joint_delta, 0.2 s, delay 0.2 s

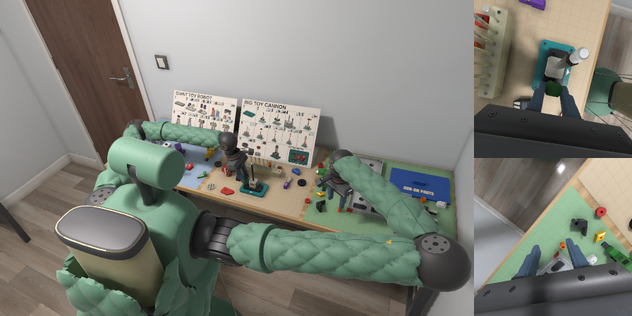R joints 21 110 -24 132 103 -76 72, 478 -526 112, 0 0 -100, 63 78 0, 50. L joints 88 28 -88 123 89 -74 0, 561 -100 66, -3 -31 -95, -100 8 0, 29. Torso joints 456. Camera -435 -554 1058, 71 34 -62, 36 -93 -10

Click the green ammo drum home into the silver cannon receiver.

L497494496499489502505490
